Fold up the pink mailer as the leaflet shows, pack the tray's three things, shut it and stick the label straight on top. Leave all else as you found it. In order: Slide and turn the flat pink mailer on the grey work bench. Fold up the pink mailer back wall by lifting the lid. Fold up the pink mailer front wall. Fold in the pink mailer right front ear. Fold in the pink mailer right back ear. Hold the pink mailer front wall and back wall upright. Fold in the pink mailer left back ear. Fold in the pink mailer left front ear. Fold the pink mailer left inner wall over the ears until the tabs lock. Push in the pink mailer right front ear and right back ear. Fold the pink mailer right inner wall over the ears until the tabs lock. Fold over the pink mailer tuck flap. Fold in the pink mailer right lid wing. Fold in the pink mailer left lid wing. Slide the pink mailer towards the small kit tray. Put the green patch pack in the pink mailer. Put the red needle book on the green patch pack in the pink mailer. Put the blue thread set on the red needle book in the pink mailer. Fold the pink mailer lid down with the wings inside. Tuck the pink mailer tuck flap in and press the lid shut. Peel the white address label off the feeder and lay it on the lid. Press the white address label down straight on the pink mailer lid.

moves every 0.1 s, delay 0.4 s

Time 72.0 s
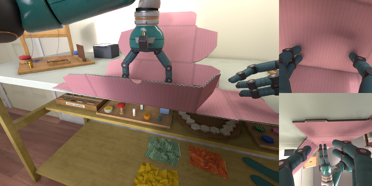C525 R562529325418553522473500404045t500460645i512522646m488522646e620451256 L506534341503600505402502519104t500561646i512440646m488440647e435494316 E517525

R499503535i500496500m500496500e477517523 Lt500495501
R488503528i500496500m500496500e477511520 L499509499500500501500
R479502518i500496500m500496500
R475501505i500496500m500496500 Lt500495502
R474499495t500503500i500499500m500500499
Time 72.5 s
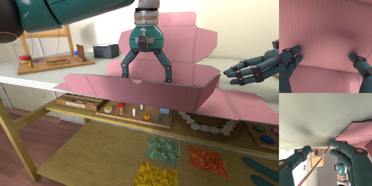C525 R569530344419553525470499405039t500460645i512517646m488517646e612459267 L505534341503600505402502519104t500561645i512440647m488440647e435494316 E517525

R473499486t500512498i500494497m500496498 Li500502501
R477497481t500524495i500486493m500488494 Lt500496501i500501501
R479493481t500533490i500478489m500479490 Lt500497501i500500501
R478491485500500499500t500527491i500480491m500481492 Li500499501
R476491490t500518493i500487495 Li500498501
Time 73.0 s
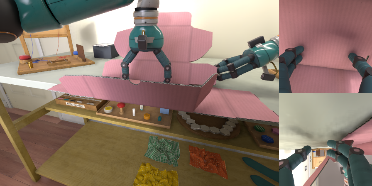C525 R558530351419552526469499405033t500460645i512511646m488510646e605461272 L505534341503600505402502519100t500560646i512445647m488440647e434494316 E517525

R475493496t500509497i500495499m500496499 Lt500498500i500497501
R475496504t500504500i500500501m500501501e490495507 Lt500499500i500496500
R478498508t500499502i500505503m500505503e486497511 Li500495500
R488500506t500487506i500515507m500516508 Lt500500499i500494500
R501502500t500494505i500514506m500514506
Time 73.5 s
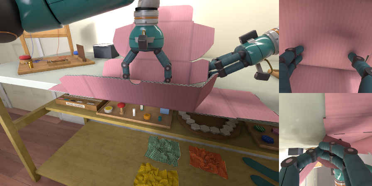C525 R545527342420553526469500405000t500488639i512494639m488494639e609452268 L505534341503600505402502519100t500559646i512445647m488440647e435494316 E517525

R518503490500498500500t500496504 Lt500501500i500493500
R530504481500496500500t500502501i500504501m500504501 Lt500502500i500493499
R535504478500495501500t500504500 Lt500503500i500492499
R535503478500495501500t500505500
R534503479500495500500 Lt500504500i500493499
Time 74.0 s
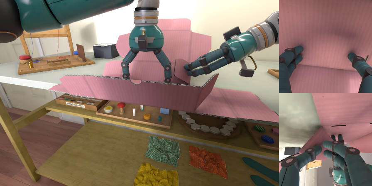C525 R537525343419553526469500405007t500481644i512505645m488506645e605451271 L505534341503600505402503519100t500558645i512444647m488440647e435494316 E517525

R529503481499496500500t500504500e511497487
R517502490499498500500t500506497i500495498m500495498 Lt500504500i500495499
Rt500501500i500501500m500500501 L498509500t500504500
Rt500504499i500497499m500497499
R499501500t500510496i500493497m500493497 Li500498499
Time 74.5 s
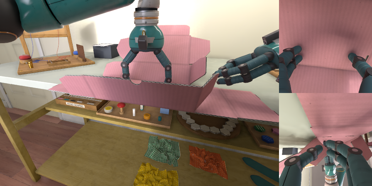C525 R557527330417553519478500402005t500486645i512509646m488509646e616451260 L506534341503600505402502519103t500560645i512439647m488440647e435494316 E517525

Rt500500501i500502501m500502500
R500501501 Lt500503500i500500499
Rm500505502 Li500501500
Re505508496 Lt500502500i500503501m500499500
Re510516492 Li500503501
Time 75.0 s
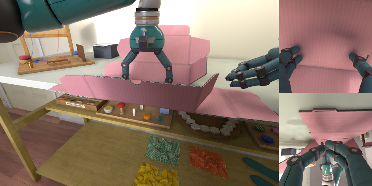C525 R559527328417553518479500402000t500492644i512506645m488506645e617450260 L506534341502600505402501520106t500561645i512437646m488440647e435494316 E517525

R500501501500500500500e511518490 Lt500501500i500503501
Re510518490 Li500504501
Re509518490
Re508518490 Lt500499500i500505501m500499499
Re506518493
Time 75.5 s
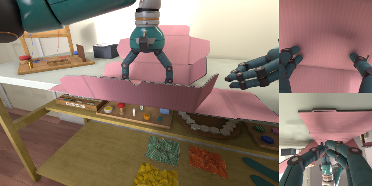C525 R559527328417553518479500402002t500490645i512509647m488509647e619454258 L506534341502600505402501520107t500563645i512437646m488441647e435494316 E517525

Re506518491 Li500506502
Re505519492 Lt500498501m500499500
R499500500e504520492 Lt500497501i500506502m500500501
Re503521493 Li500507502
Re502521494 Lt500496501
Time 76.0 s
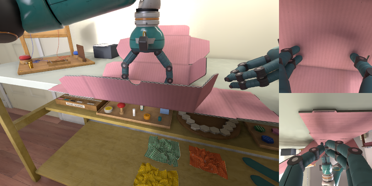C525 R559527328417553518479500402002t500490645i512509647m488509647e624463253 L506534341502600505402501520108t500563645i512438646m488440646e435494316 E517525

Re501521494 Li500508502
Re500522494
Re499523495 Lt500495502i500509502
Re497525496
Re496524495 Lt500494502
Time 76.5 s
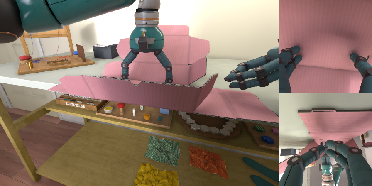C525 R559527328417553518479500402002t500490645i512509647m488509647e626474249 L506534341503600505402502520108t500563645i512438646m488440647e435494316 E517525

Re495524496 Lt500494501i500510502
Re493525497 Lt500493501
Re493523497 Li500511502
hold
Lt500492501i500512502
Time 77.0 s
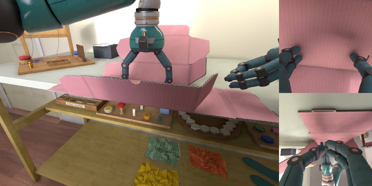C525 R559527328417553518479500402002t500490645i512509647m488509647e625487246 L505534341502600505402501519108t500563646i512438646m488440647e435494316 E517525

hold
hold
Lt500491501i500513502
Rt500490503i500510503m500510503
Rt500461505i500539505m500538505 Li500514502
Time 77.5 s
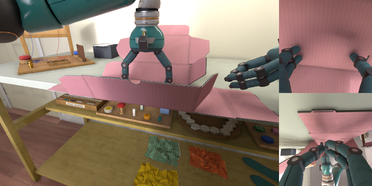C525 R559527328417553518479500402002t500490645i512509647m488509647e622496245 L505534341502600505402501520107t500563645i512438646m488440647e435494316 E517525

Rt500434497i500570495m500571495 Lt500490501
Rt500425482i500577483m500577483 Li500515502
Rt500443477i500561476m500561476
Rt500466480 Li500515502
Rt500486489
Rt500492494 Li500515502
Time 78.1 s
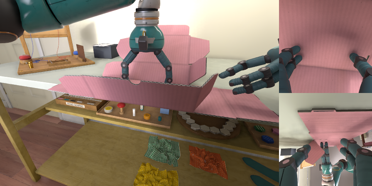C525 R559527328417553518479500402094t500444650i512555651m488556651e622496245 L505534341503600505402502519106t500562645i512438646m488440647e435494316 E517525

Rt500496496 Lt500491502
R499501502500499500500t500498497
R488506510498494498500 L499509502i500515502
R474512520496489496500 L500509504
R466513523496488495500 L500509506
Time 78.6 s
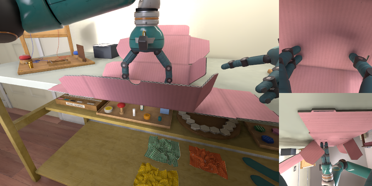C525 R559527328417553518479500402126t500399627i512601629m488601630e622495245 L505534341503600505402502519104t500561645i512439646m488440647e435494316 E517525

R465510519498490496500 L500509507t500493501i500512502
R470505510499494498500 L500510505t500494501i500510502
R475503502499497499500 Li500509502
R482502494 Lt500495501i500508502
R488501486500501500500 Li500507502
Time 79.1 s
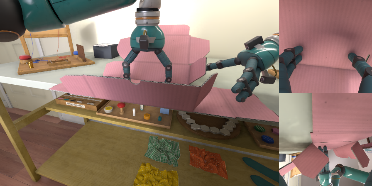C525 R548532335419558503494496400126t500399626i512601629m488601630e612496259 L506534342503600504402502520100t500559646i512444647m488440647e436494316 E517525

R492500482500502501500 L498510501t500496501i500506502
R492499482500502501500 Li500505502
R491500486501505500500 Lt500497501i500504502
R490501492501508500500 Lt500498500i500503501
R490503497501510500500 Li500502501
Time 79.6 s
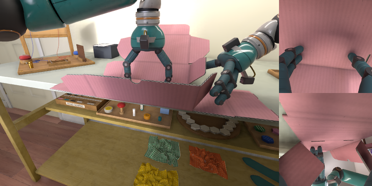C525 R537532332419559500497496400126t500399626i512601629m488601630e607497263 L506534343503600504402502520100t500559646i512445647m488440647e436493316 E517525

R490503500501511500500 Lt500499500i500501500
R491502502501510500500
R492502504501508501500i500497502m500499500 Lt500499500i500499500
R494500506502506502500i500494503m500499500 Lt500499500i500497500
R496499507501503503500i500494503 Lt500499500i500495500
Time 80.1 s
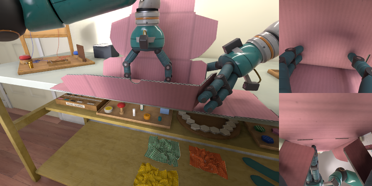C525 R532532327420559513483498401126t500398625i512601629m488601630e614498255 L506534343503600504402502520100t500559646i512444648m488440647e436493316 E517525

R498499507501502502500i500494503 Lt500500501i500494500
R498499506501502501500i500495504 Lt500500501i500492500
R498499505501502501500i500494504m500501500 Lt500501500i500491500
R497499504 Li500489500
R498499503501501501500 Lt500501500i500488500
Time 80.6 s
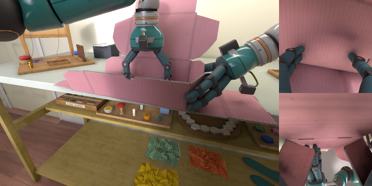C525 R529532328420556521474499403126t500399626i512594634m488601629e615499253 L506534344504600505402503520099t500560645i512447647m488440647e435493316 E517525

R498498503501501501500t500503502i500495502m500495504 Lt500502500i500487499
R498498503501501501500t500504503i500495503m500494505 Li500488498
R498497503501501501500 Li500491498
R498497504t500502502i500495503m500496503 Lt500501500
R498497503501501501500 Li500497499
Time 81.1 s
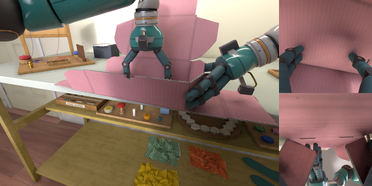C525 R529532329419554522474499403126t500399626i512591636m488604628e615500252 L506534344503600505402502520104t500561646i512441648m488440647e436493316 E517525

R498497503i500495503 Lt500499500i500503500
R498497503500501501500t500501501i500494504m500497502 Li500506501
R498496504500501501500 Lt500497501i500506501m500499500
R498496504501501502500 Lt500496501i500505501
R498496503i500494503 Li500506501
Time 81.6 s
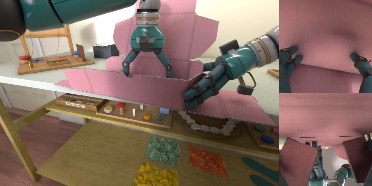C525 R529531329418552523474500404126t500402628i512589637m488601630e615501252 L506534344503600505402501520111t500564645i512433646m488441647e436493316 E517525

R498496503 Lt500494502i500506501
Ri500494503 Lt500493502i500507501
R499496504500501501500 Lt500492502m500497500
Ri500494503 Lt500491502i500508502
hold
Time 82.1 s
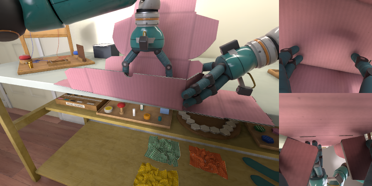C525 R528531329417551523473500404126t500402629i512588638m488599631e615502251 L506534344503600505402502520110t500565645i512436646m488441647e436493316 E517525

Rm500501500 Lt500490502i500508502m500497500
Rm500501500 Li500509502
R499497502501499500500i500498501m500499500 L500510498t500489501i500510502m500498499
R501497500502497498500t500499500i500501500m500499500 L500512498m500500499
R502498499503496497500t500498498i500503498m500502498 Lt500488501i500510502m500501500
R503499499503495497500t500497498i500504497 L499512499i500511502
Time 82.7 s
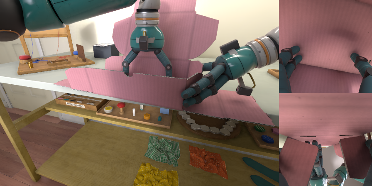C525 R528531329417550523473500404126t500402629i512588638m488599631e615502251 L506534344503600505402501520109t500565645i512437646m488440647e436493316 E517525

R502500498503496497500i500505496 Lt500487502
R501500497503497497500t500499498 Li500512502m500501500
R499500496503498498500 Lt500486502i500513503
R498500495504499498500t500500499
Lt500485502i500514503
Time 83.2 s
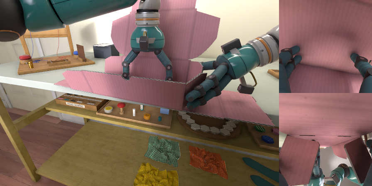C525 R529531328417552520479504402126t500401628i512590637m488600630e615501252 L506534344503600505402502519109t500564645i512437646m488439646e436494316 E517525

R500500499t500499500
hold
Lt500486502i500515502
Lt500486502
R498501500500502500500 Li500516503
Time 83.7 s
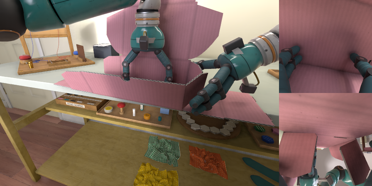C525 R529531326419554521482510402126t500400626i512593634m488601629e616500251 L506534344503600505402502519107t500563645i512437646m488440646e436493316 E517525

R495502499500505500500t500501501 Lt500485503i500516503
R493502499501507500500 Li500517503
R493502500501509501500
R493501503500509501500t500502501
R494501505498508502500t500501500i500497502m500497502 L499513499i500518503
R497500506497505503500t500500501i500495504
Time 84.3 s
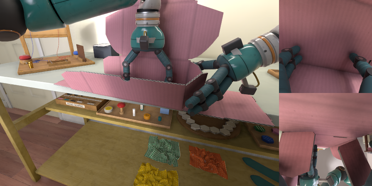C525 R528531325420554525477510403126t500398626i512593634m488601629e617500250 L506534344502600505402501519105t500561645i512438646m488440646e436493316 E517525

R498499507497502503500t500499500i500495504m500499500 Lt500486501
R498499506497501503500i500494504m500501499 Lt500487501i500516502
R498499505i500494504
R498499503498501501500t500502501i500498501m500499501 Lt500488501
Rt500505504i500496502m500495504 Lt500489501
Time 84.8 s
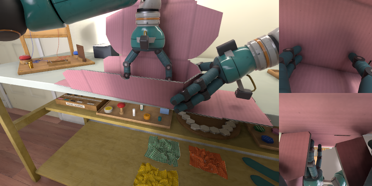C525 R525531327421552534465508407126t500398626i512591636m488600630e617500249 L506534344502600505402501520103t500560646i512441647m488440646e436493317 E517525

R497499503498501501500 Li500515502
R497498503 Lt500490501
R497499503498501501500m500497502 Li500514502
R497499503 Lt500491501
R497498503497501501500t500502502 Li500513502
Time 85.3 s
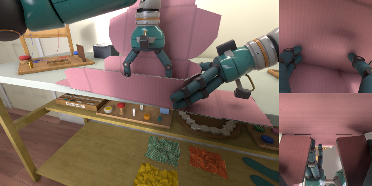C525 R525531327420551533465505407126t500399626i512588638m488598631e617501249 L506534344503600505402502520101t500559646i512441647m488440646e436493317 E517525

Ri500496502 Lt500491501i500512502
Rm500499501 Lt500492501
R497498503497500502500t500503502
Rt500505503i500494503m500497502 Li500511502
Rt500505504m500496503 Lt500493501
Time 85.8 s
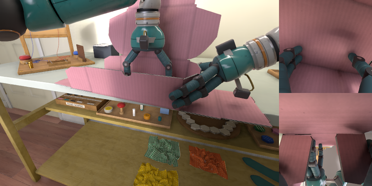C525 R525530328420551533464504407126t500400627i512587638m488597632e617501249 L506534344503600505402502520101t500559646i512442647m488440646e436493317 E517525

R498499504498499501500t500505504i500493504m500496503 L498513499500498501500i500510502
R498499505498497501500t500505504i500492504m500496502 L497513499500496501500
R498498505498496501500t500506505i500491505m500497502 L497514499500495501500t500494501i500509501
R499499505499496501500t500506505m500495503 L497514498500494501500i500508501
R499499505499495501500t500507505i500492504m500495503 L497514498500494501500i500507501
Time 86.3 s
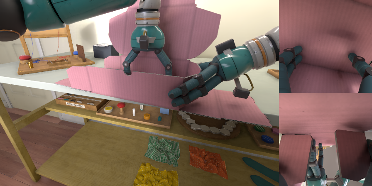C525 R525530328419550532465502407126t500401628i512586639m488595634e616501250 L506534344503600505402502520101t500559646i512442647m488440646e436493317 E517525

R499499505498495500500t500509506i500489505m500493503 L497513498500495501500i500505501
Rt500509506i500488506m500493503 Lt500494501i500504502
Ri500487506 L498513498500498501500t500495501i500503502
R499500502499499501500m500496502 Li500502502
R499500503t500506504i500487505m500496502 Lt500496501i500501501
